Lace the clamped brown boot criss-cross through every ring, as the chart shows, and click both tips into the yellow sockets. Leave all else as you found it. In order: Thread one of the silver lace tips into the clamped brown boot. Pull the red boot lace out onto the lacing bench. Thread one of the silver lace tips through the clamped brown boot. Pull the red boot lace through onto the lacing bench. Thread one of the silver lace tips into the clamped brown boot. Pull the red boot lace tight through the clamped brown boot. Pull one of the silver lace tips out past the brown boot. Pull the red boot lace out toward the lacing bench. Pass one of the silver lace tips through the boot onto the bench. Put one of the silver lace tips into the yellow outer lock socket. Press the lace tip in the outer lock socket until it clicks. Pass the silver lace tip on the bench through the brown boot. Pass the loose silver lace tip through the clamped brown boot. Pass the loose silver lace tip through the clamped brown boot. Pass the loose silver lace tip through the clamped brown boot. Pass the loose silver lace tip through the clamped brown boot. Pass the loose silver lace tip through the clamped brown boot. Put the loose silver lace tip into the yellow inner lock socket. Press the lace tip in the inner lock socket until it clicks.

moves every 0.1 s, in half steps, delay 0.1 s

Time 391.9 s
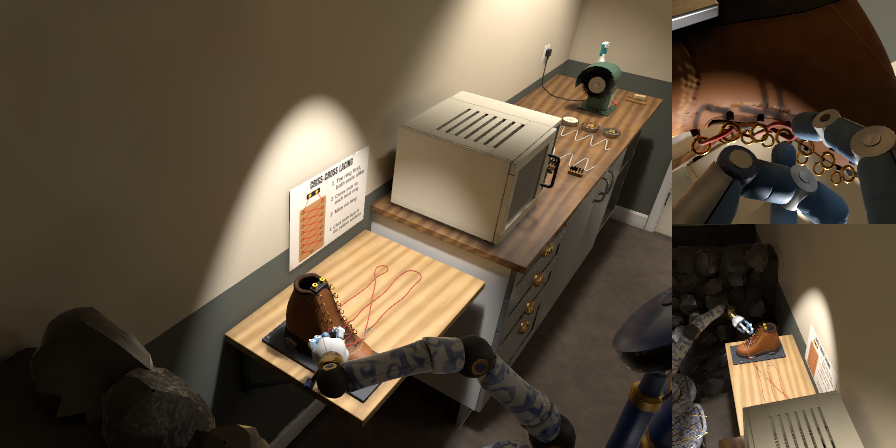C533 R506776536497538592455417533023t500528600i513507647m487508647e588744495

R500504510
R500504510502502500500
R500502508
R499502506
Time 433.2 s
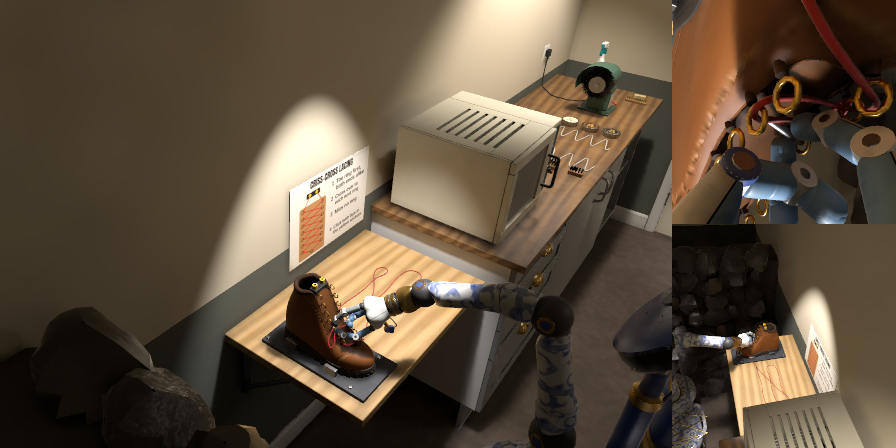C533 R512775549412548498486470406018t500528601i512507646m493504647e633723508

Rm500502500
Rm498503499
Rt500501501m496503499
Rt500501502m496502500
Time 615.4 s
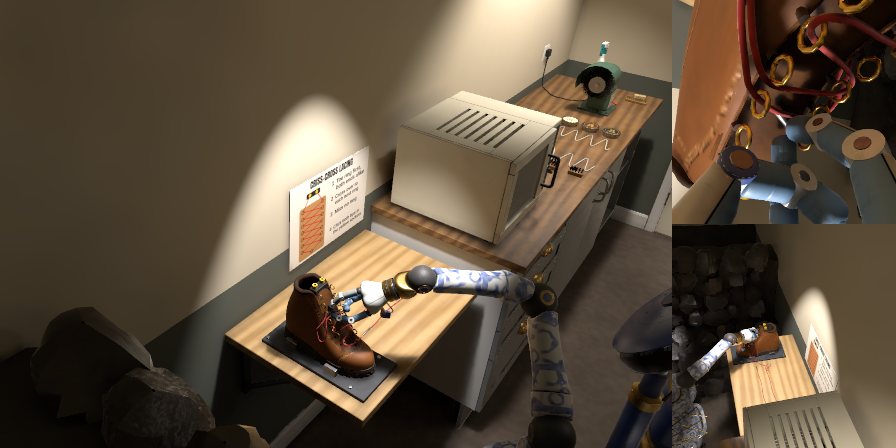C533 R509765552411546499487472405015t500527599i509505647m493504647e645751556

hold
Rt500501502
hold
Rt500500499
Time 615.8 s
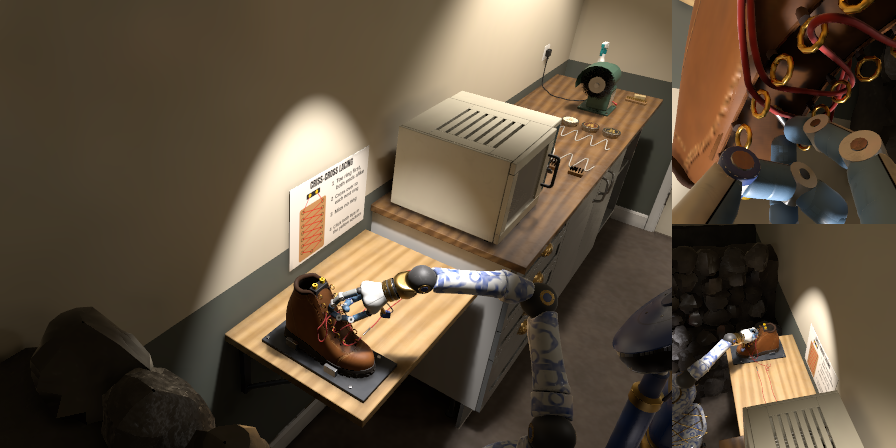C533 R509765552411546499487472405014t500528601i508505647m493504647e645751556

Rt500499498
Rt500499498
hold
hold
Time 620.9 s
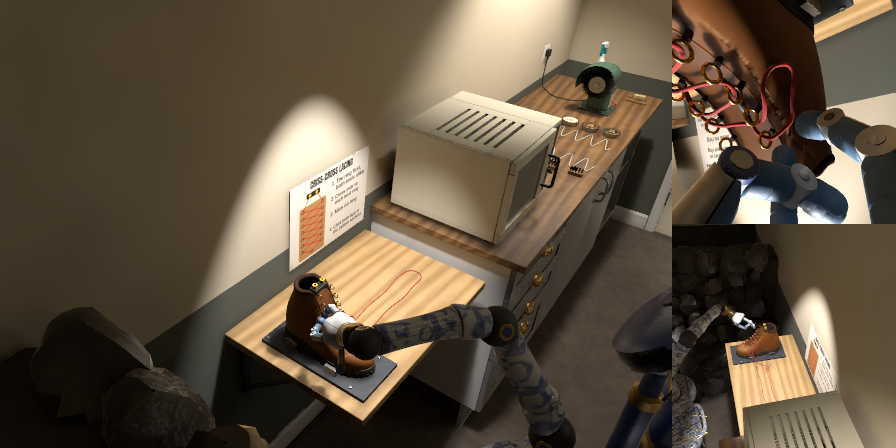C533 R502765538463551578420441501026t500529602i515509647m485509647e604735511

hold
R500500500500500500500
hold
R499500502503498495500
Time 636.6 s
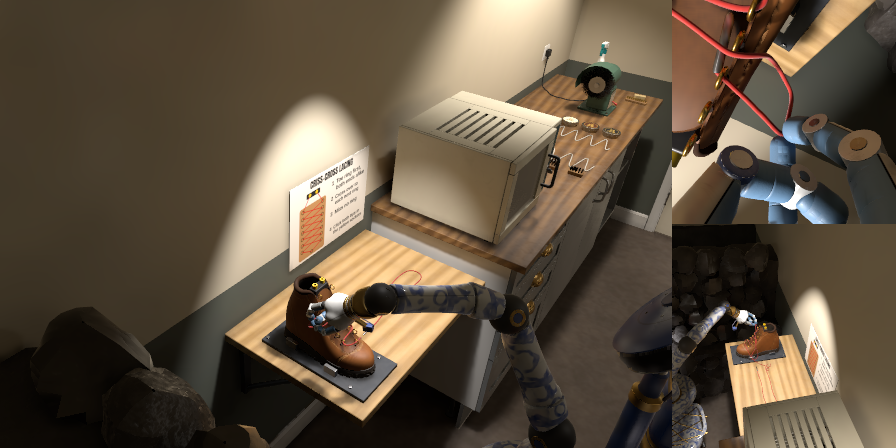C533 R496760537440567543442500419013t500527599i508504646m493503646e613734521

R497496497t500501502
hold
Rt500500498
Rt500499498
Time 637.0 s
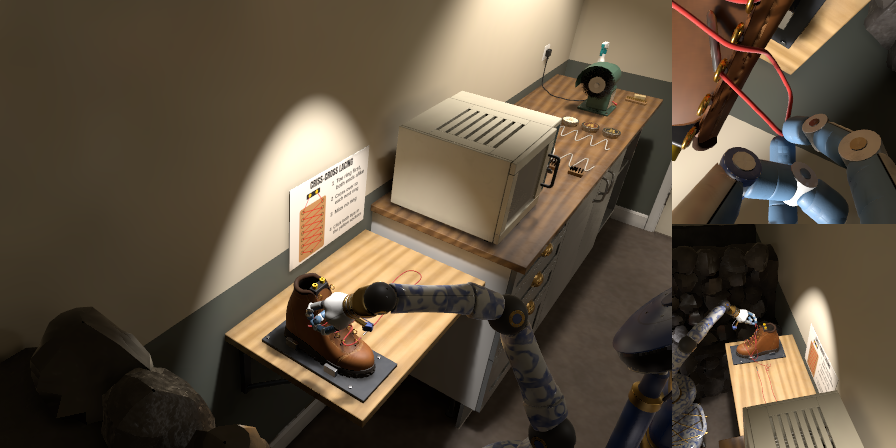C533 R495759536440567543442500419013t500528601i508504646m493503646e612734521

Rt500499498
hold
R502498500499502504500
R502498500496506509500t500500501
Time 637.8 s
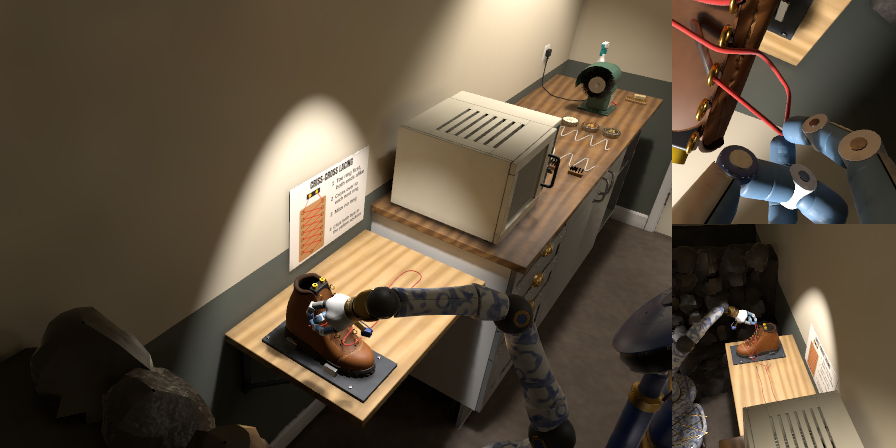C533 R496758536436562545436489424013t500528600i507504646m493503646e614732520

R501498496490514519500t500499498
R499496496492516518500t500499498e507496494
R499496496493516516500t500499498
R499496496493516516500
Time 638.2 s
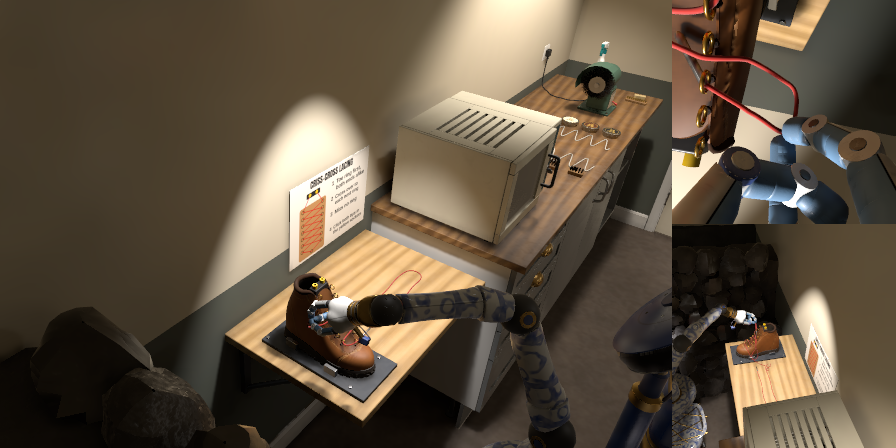C533 R496758535433556548430475433012t500527599i507504646m493503646e617730518

R499494496494514518500
R499496496494514518500
R499496496493514516500t500501501
R499496496494512512500t500501502
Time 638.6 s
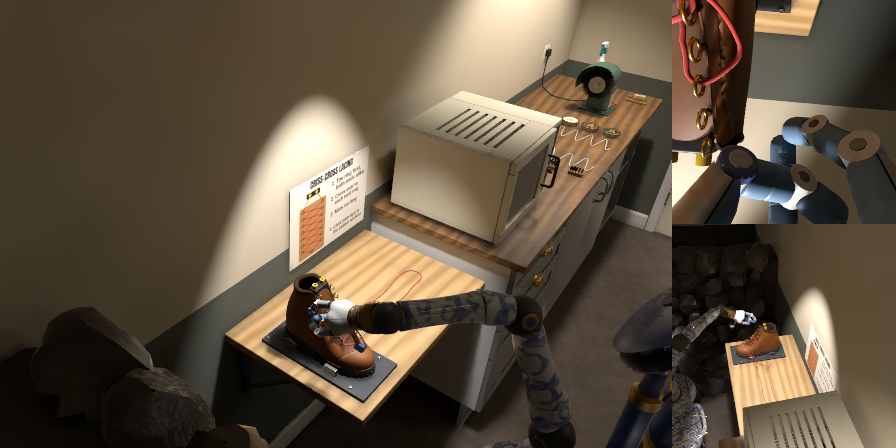C533 R495757534432551553427463442012t500527599i507504646m493503646e618729515

R501498498496506507500t500501502
hold
Rt500499498
hold
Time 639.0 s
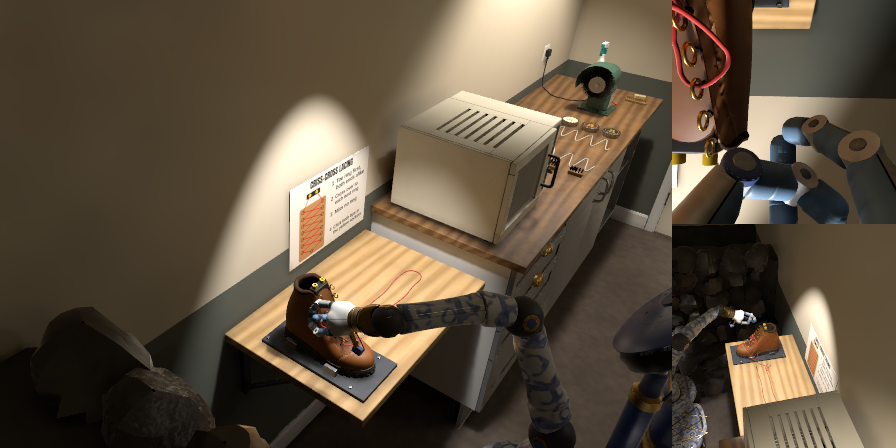C533 R495757534432549554427459446013t500528601i507504646m493503646e618729514

hold
hold
hold
Rt500500501
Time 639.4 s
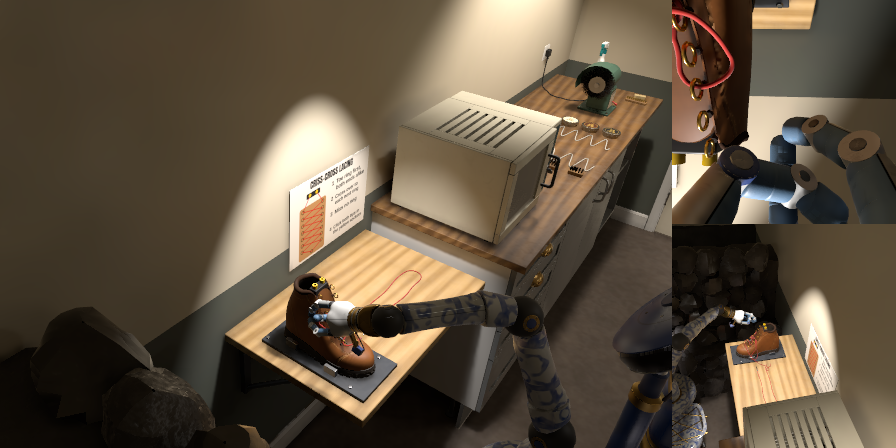C533 R495757534432549554427459446012t500527598i507504646m493503646e618729514

hold
Rt500501502
Rt500501502
hold
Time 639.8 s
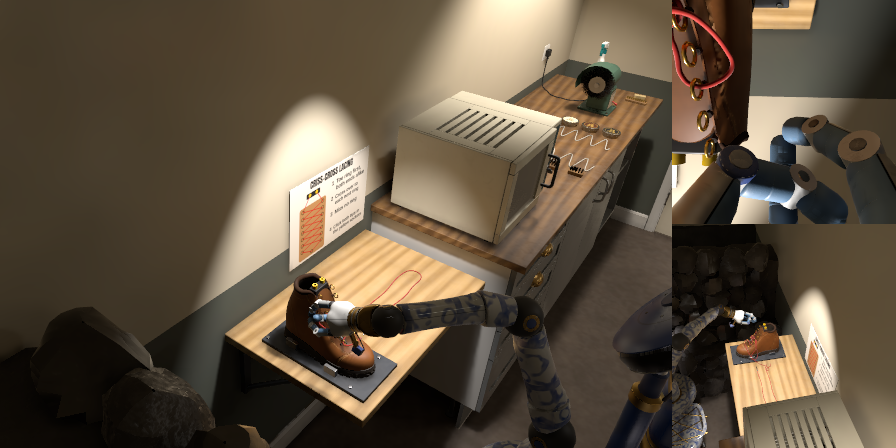C533 R495757534432549554427459446013t500528600i507504646m493503646e618729514

Rt500500498
Rt500499498
Rt500499498
hold
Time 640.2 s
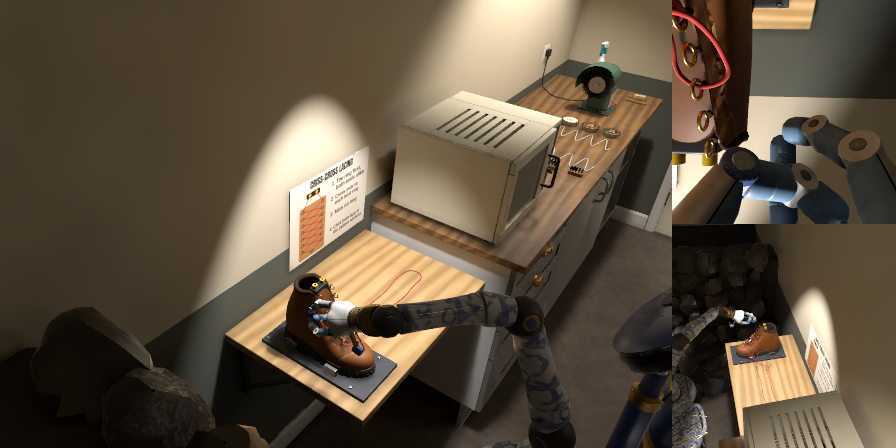C533 R495757534432549554427459446013t500528599i507504646m493503646e618729514

hold
hold
Rt500501501
Rt500501502
Rt500501502i505503500m494504501
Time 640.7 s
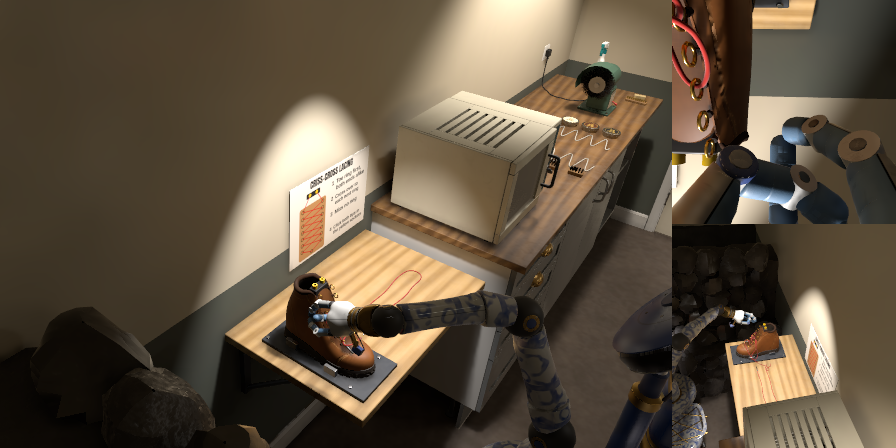C533 R495757534432549554427459446013t500528599i507504646m493503646e618729514

hold
Rt500499499i506504501m494504501
Rt500499498
Rt500499498
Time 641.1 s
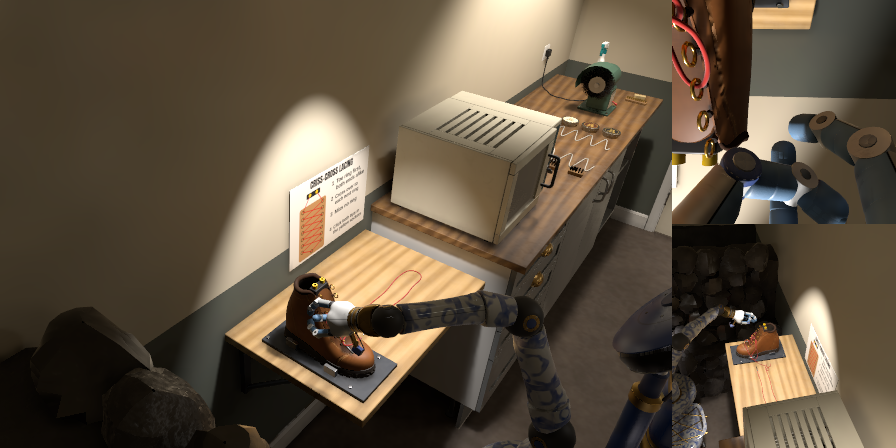C533 R495757534432549554427459446021t500528600i512507646m488507647e618729514

Ri501501500
hold
Rt500500501
hold
Rt500501502
Rt500501502
Rt500501502
Rt500501502
R500498500502500500500t500500501
R509498502503496495500
R522498505506490490500
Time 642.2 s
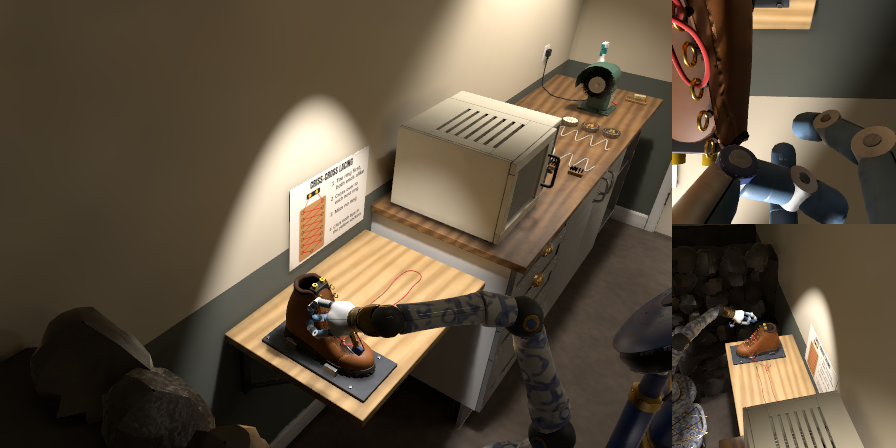C533 R495757534432549554427459446024t500529602i513508647m487507647e618729514

R542498511510484483500
R553498514515478476500
R560504519517476476500
R558510521519476477500
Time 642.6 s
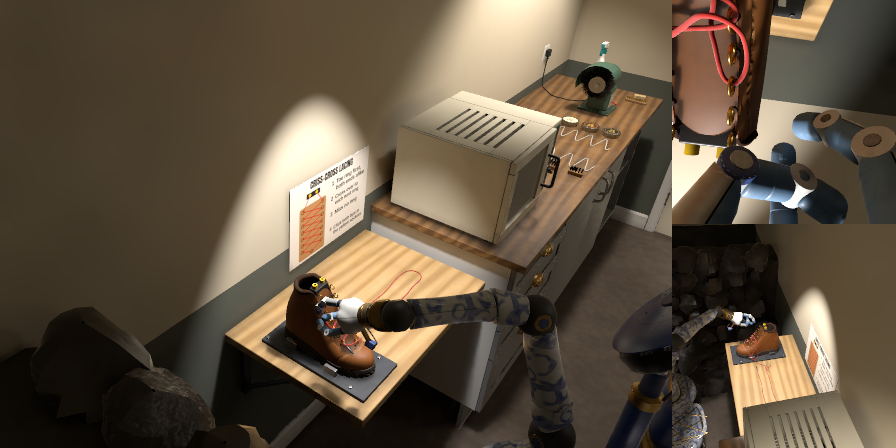C533 R503756536432553551429472435023t500528602i513508647m487507647e626726512

R554518522522478479500e554482467
R549524524520480481500
R540524522517484486500
R530518516512490489500e522496479
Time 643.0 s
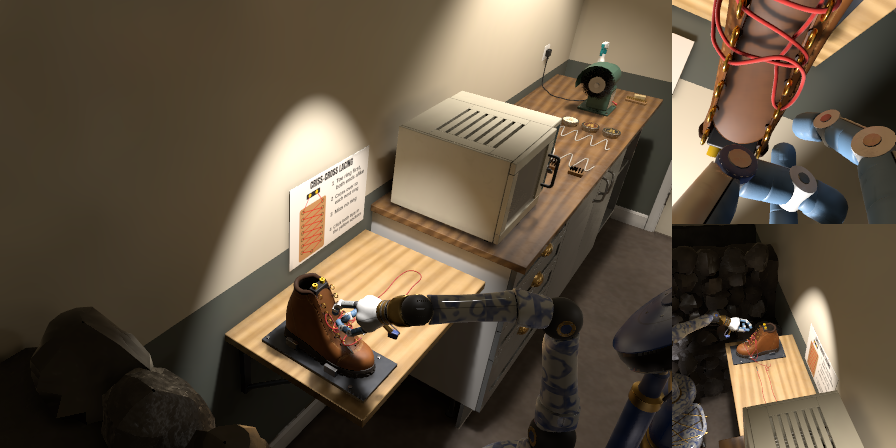C533 R514760541432555548438492422023t500528602i513508647m487507647e638722505

R517510510507496494500
hold
hold
hold
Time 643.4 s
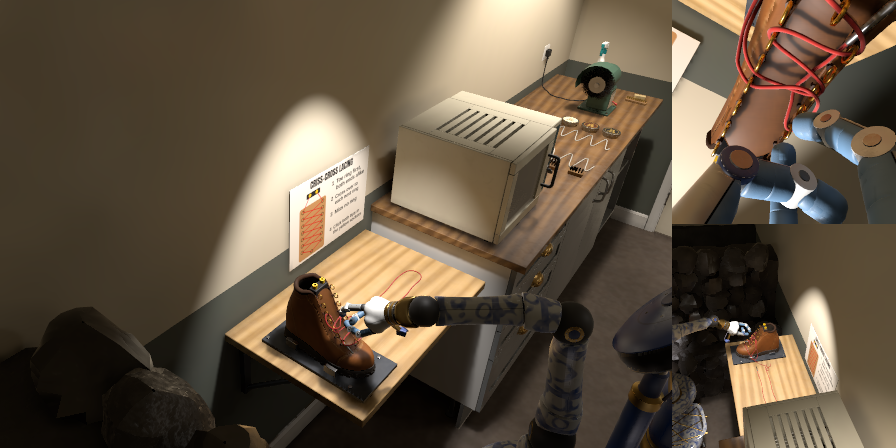C533 R518763543432555548442500419023t500528602i513508647m487507647e641721501

hold
hold
R499504502503496497500
R499510502509492494500
R497520505521484491500
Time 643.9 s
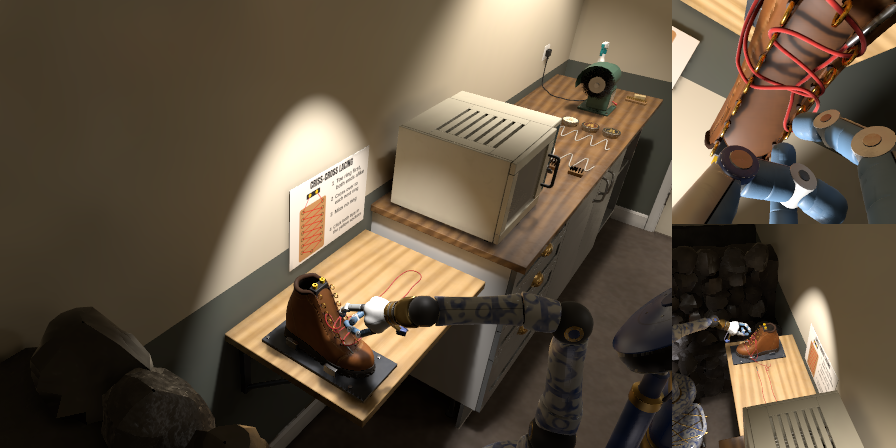C533 R518763543432555548443502418023t500528602i513508647m487507647e641721502

R496528507528478487500
R496532507528478487500
R496530507524482488500
R494520508519488492500
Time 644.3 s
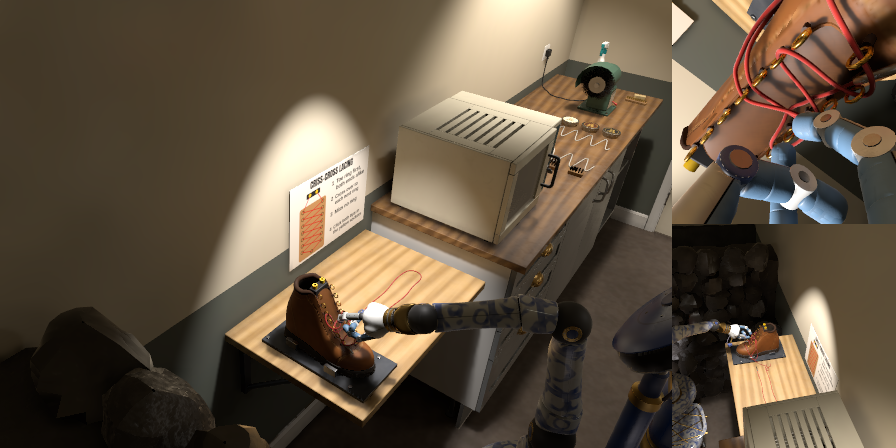C533 R517769544430552548456522413023t500528602i513508647m487507647e640721501

R490516509509494496500
R488512509
R490510509
R493506506
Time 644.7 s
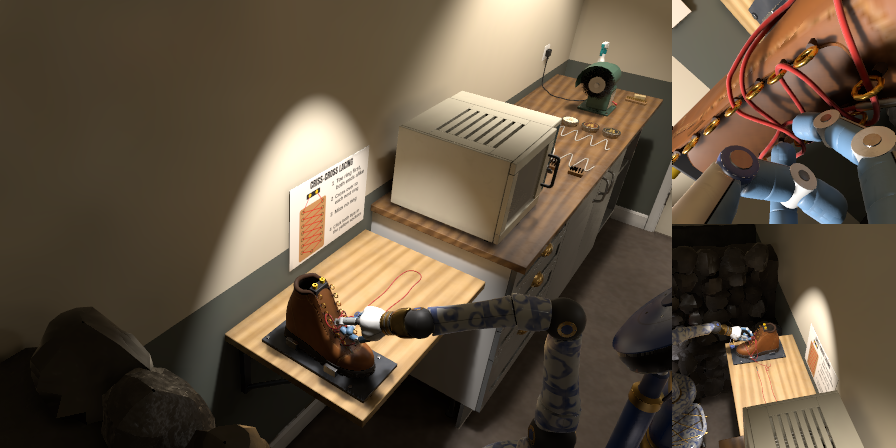C533 R515772546429551548461528413023t500528602i513508647m487507647e638722505

hold
hold
hold
R498500500
hold
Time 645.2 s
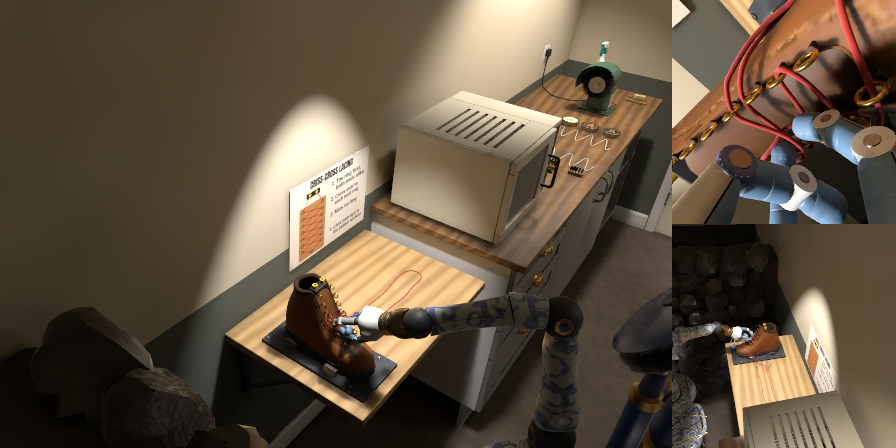C533 R514773547429551549460528413023t500528602i513508647m487507647e637722507

hold
R500500500
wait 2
Ri495497500m505497500
hold
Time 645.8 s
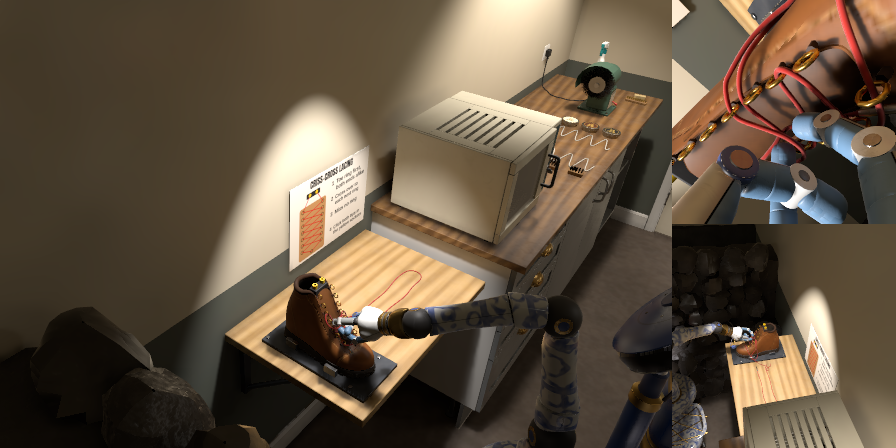C533 R514773547429551549460528413023t500528602i513508647m487507647e637723508

Ri495497500m506497500
Ri496498499
Ri498498500
hold
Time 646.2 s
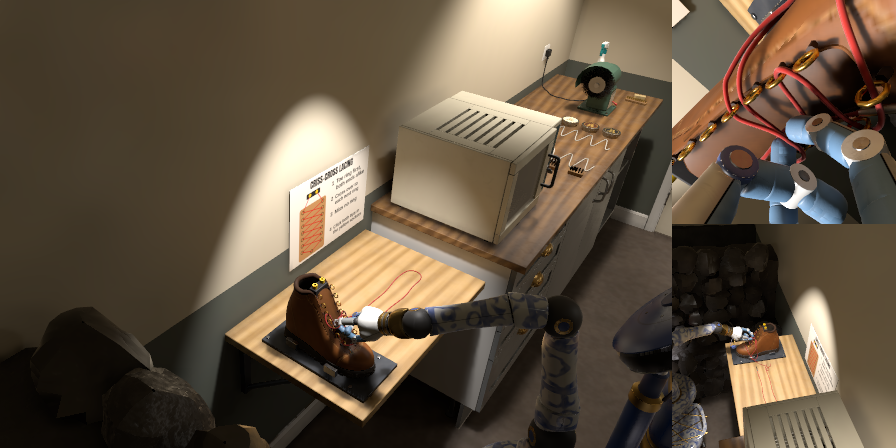C533 R514773547429551549460528413016t500528602i509505647m492505647e637723508

Rt500500499
hold
Rt500500501
Rt500500501
Rt500499497i499500499
Rt500499498
Rt500499497
R503496495497502503500
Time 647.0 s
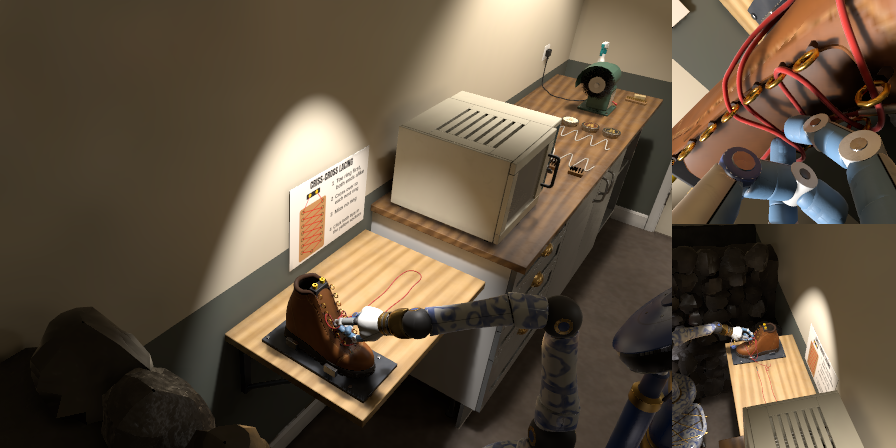C533 R514773547429551549460528413015t500527600i508504647m492504647e637723508

R506492490491506506500t500500499
R511486485488510511500
R510486483485514514500t500501501
R501486479477518516500
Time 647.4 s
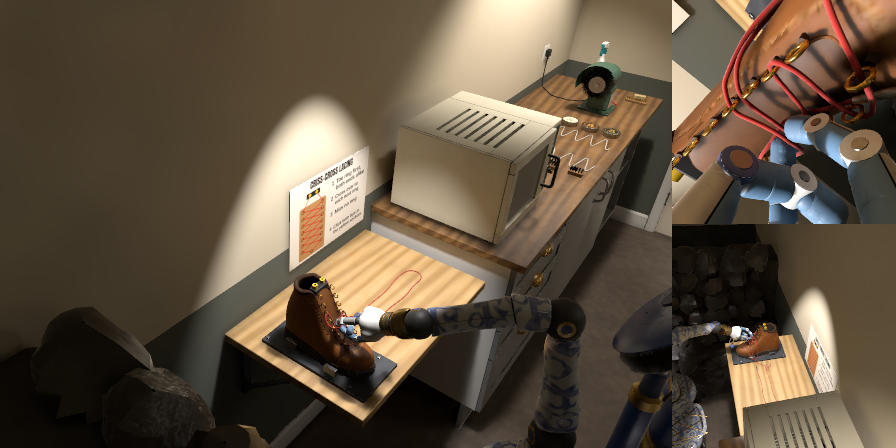C533 R515772545429550549456522413015t500527599i508504647m492504647e638722504

R491490479472522519500t500501502
R485492479468526522500
R480494476465528525500t500499499
R479496478463530525500
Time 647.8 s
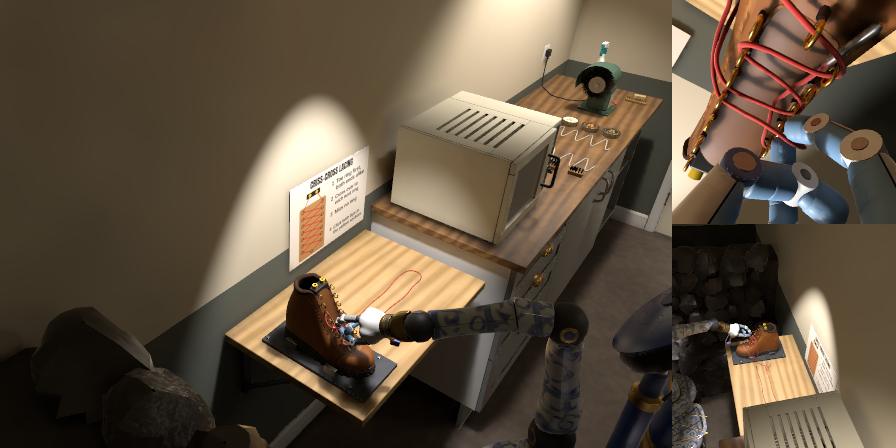C533 R514769541430550550442499419015t500528601i508504647m492504647e637721501

R479494480465530525500t500499498
R479492478465530525500
R479494478465530527500
R477494479467528526500
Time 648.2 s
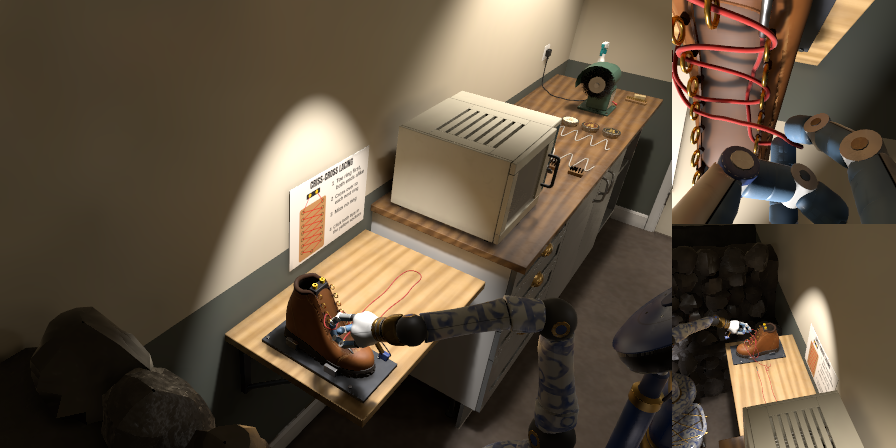C533 R510768536432552552429468437015t500527599i508504647m492504647e633723506

R475494481469524524500t500500501
R474494486470522521500t500501502
R474492486470522521500t500501502e471512523
R474492486470522519500
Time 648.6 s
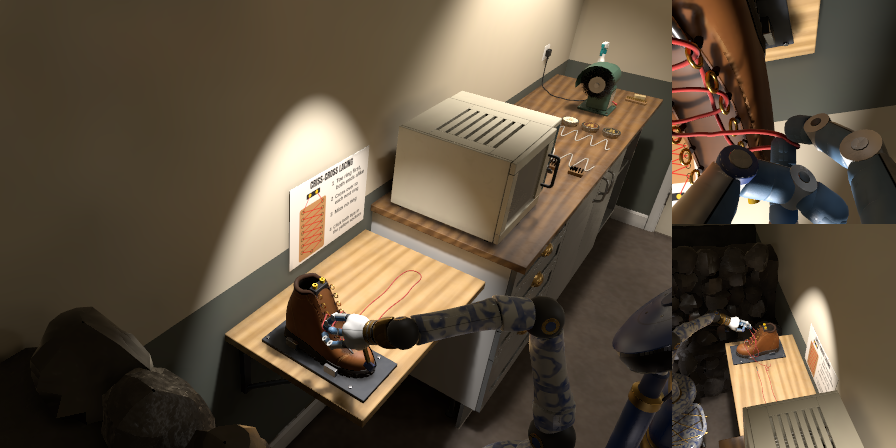C533 R505767532433553552427444462015t500527599i508504647m492504647e627725509

R474492486470522519500t500499498
R472494486472522521500
R474494486474520520500
R479496489479516515500
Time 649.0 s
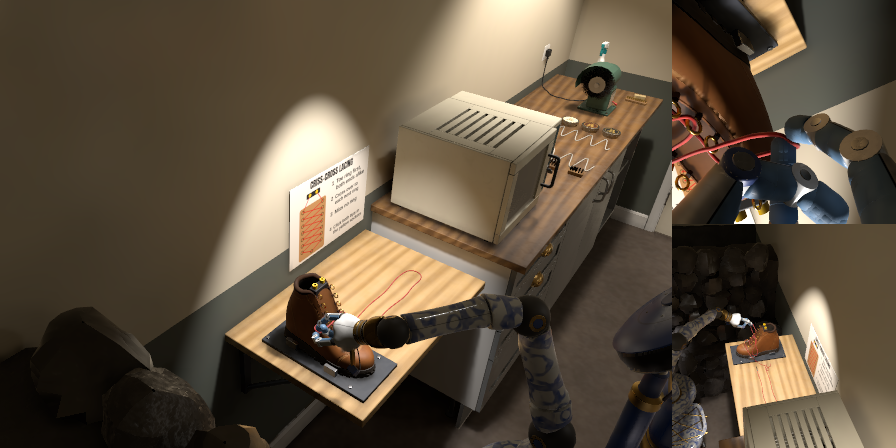C533 R499765529433554551432428487015t500527599i508504647m492504647e621727513

R486496493484512510500
R493498497t500500501
R498498499t500501501
Rt500501502
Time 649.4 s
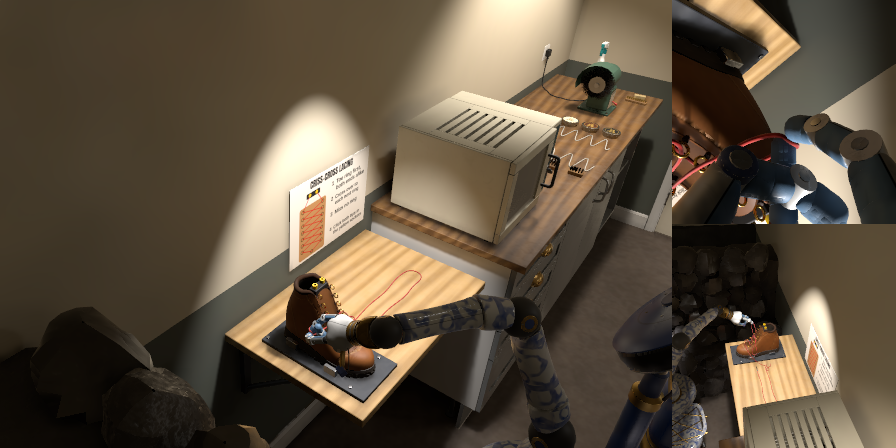C533 R496765527434556550437422503015t500527599i508504647m492504647e617729513

Rt500501502
hold
Rt500499498
R495496497t500499498
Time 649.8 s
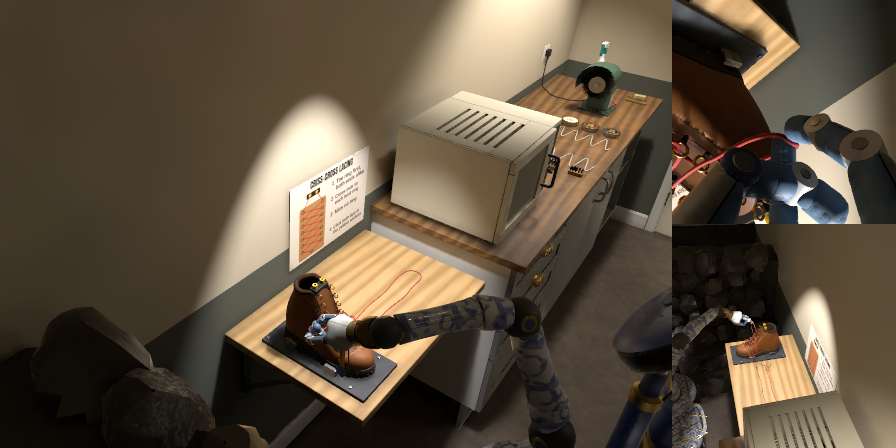C533 R496765527434555550437422502015t500528601i508504647m492504647e617729513

R490492494502498500500t500499498
R486490491504498499500
R484490491504498499500
R484490491503498497500t500500501
